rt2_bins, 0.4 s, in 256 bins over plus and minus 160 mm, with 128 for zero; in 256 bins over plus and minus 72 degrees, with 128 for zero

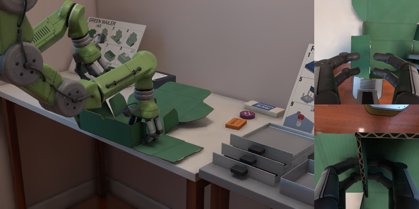R 515 -171 785, 0 0 -100, -10 100 0, 0, tips 19 -7 129, 18 5 129, -18 5 129, -18 -5 129. L 516 61 941, 35 1 -94, 5 -100 0, 26, tips 18 20 131, 18 -21 130, -18 -21 131, -18 22 130. Base. Camera -405 -1137 1373, 67 66 -33, 70 -71 -1

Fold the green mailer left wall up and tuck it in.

0 128 128 128 128 128 128 254 128 128 128 128 128 128 128 128 128 128 128 128 127 128 130 128 128 128 202 128 129 129 128 128 128 128 128 128 128 128 128 128 128 128
